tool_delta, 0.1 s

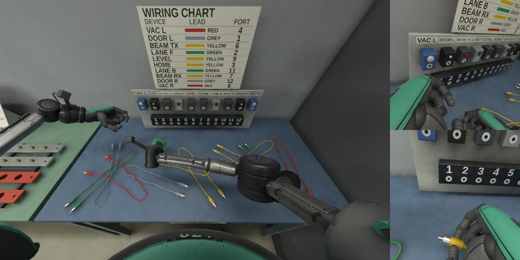R -216 545 386, -48 86 19, 35 -1 94, 2, tips 18 34 106, 18 57 108, 6 45 62, -10 43 56, -22 41 51. L -290 378 392, 73 65 -21, -24 -5 -97, 11, tips 17 -28 106, 17 -66 108, 6 -43 74, -10 -40 66, -22 -39 60. Base. Head 0 45. Camera 594, 0 72 70, 100 0 0

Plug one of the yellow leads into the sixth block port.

R485468486512489478498t501509495i502491495m500500501r500500500l501499500 L501500500500500500501t500501500i500500500m500500500r500500500l500500500 E500499
